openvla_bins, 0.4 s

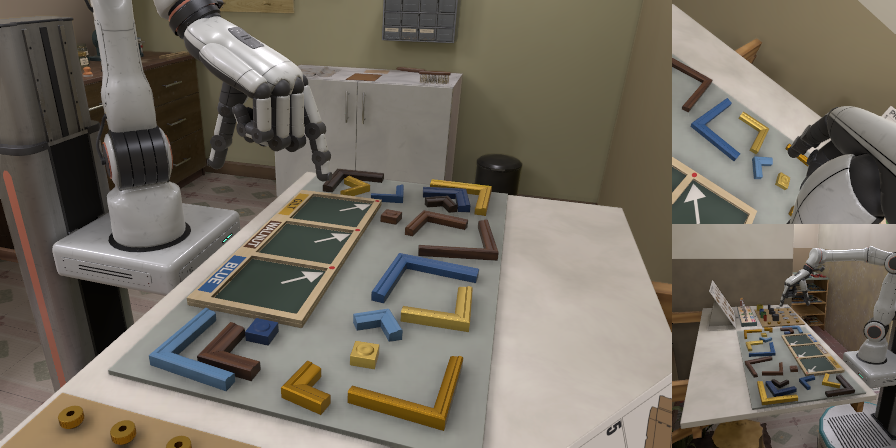R -92 -84 740, 0 91 42, 95 13 -28, 98, tips 21 -15 175, 22 146 176, 9 62 106, -14 57 95, -30 55 86. Base. Camera 472, 0 -91 -42

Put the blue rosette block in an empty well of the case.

128 135 128 128 128 128 133 128 139 128 128 113 128 128 128 128 128 128 128 128 128 128 128 128 128
